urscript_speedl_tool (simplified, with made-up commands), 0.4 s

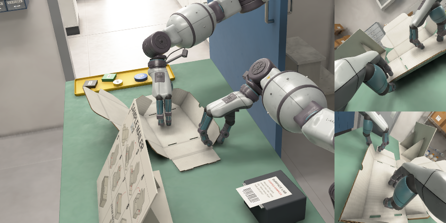R -76 792 1340, 0 100 0, -4 0 -100, 49, tips 22 23 153, 29 93 155, 6 93 155. L 76 782 1160, -24 97 -9, 91 26 32, 25, tips 21 -35 153, 30 -81 155, 6 -81 154. Base. Camera 1675, -5 50 86, 100 9 0

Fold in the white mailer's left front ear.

right: speedl(in_tool([0.001, 0.001, 0.002, 0.00, 0.00, 0.00]), a=5)
right: rq_move(148)
right: set_thumb([0.000, 0.000, 0.000])
right: set_index([0.003, 0.000, 0.000])
right: set_middle([0.000, 0.000, 0.000])
left: speedl(in_tool([0.044, -0.092, 0.000, 0.00, 0.00, 0.00]), a=5)
left: rq_move(202)
left: set_thumb([0.000, 0.000, 0.000])
left: set_index([0.000, 0.000, 0.000])
left: set_middle([0.000, 0.000, 0.000])
set_base([0.000, 0.000, 0.000])
